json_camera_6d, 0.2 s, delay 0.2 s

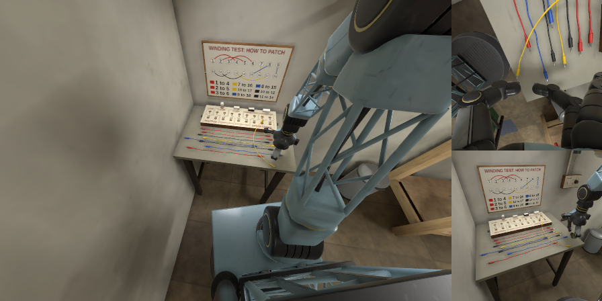R 280 9 826, 2 53 85, 51 -73 45, 20, tips 0 -23 158, 30 125 157, 0 21 160, -30 125 157. Base. Camera 787, 0 -59 -81
{"arm": {"position": [0.280, 0.009, 0.826], "rotation": [-0.859, -0.422, 0.289, 0.512, -0.734, 0.447], "gripper": 0.020, "thumb": [0.000, -0.023, 0.158], "index": [0.030, 0.125, 0.157], "middle": [0.000, 0.021, 0.160], "ring": [-0.030, 0.125, 0.157]}, "base": [0.000, 0.000, 0.000]}

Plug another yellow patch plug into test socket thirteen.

{"arm": {"position": [0.281, 0.052, 0.857], "rotation": [-0.786, -0.498, 0.366, 0.616, -0.683, 0.394], "gripper": 0.020, "thumb": [0.000, -0.023, 0.158], "index": [0.030, 0.124, 0.156], "middle": [0.000, 0.021, 0.160], "ring": [-0.030, 0.125, 0.157]}, "base": [0.000, 0.000, 0.000]}
